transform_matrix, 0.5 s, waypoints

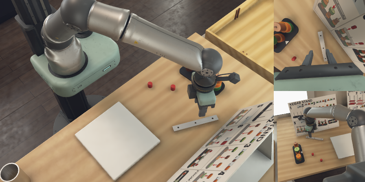R 581 191 902, 0 0 -100, 84 -55 0, 43. Camera 905 -278 1781, -48 33 -81, 65 76 -7
matrix: 0.546 0.837 0.000 0.581 0.837 -0.546 0.004 0.191 0.004 -0.002 -1.000 0.902; gripper: 0.043

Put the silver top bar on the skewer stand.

matrix: 0.440 0.898 0.000 0.589 0.898 -0.440 0.004 0.170 0.004 -0.002 -1.000 0.851
